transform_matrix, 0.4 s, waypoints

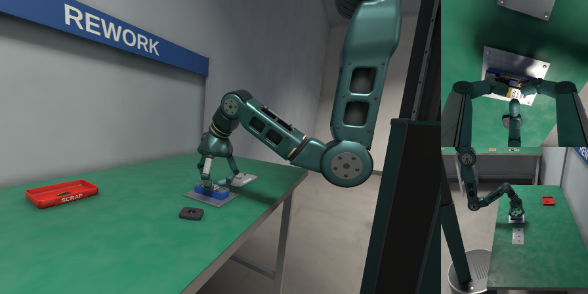R 365 -103 832, 0 0 -100, -77 64 0, 24, tips 0 -20 136, 17 10 136, -18 10 137. Base. Camera 270 466 1036, 14 -98 -15, -99 -15 7
matrix: -0.641 -0.768 0.002 0.365 -0.768 0.641 0.001 -0.103 -0.002 -0.001 -1.000 0.832; gripper: 0.024; thumb: 0.000 -0.020 0.136; index: 0.017 0.010 0.136; middle: -0.018 0.010 0.137
base: 0.000 0.000 0.000

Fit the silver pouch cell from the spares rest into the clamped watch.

gripper: 0.031; thumb: 0.000 -0.023 0.136; index: 0.020 0.011 0.136; middle: -0.020 0.011 0.137
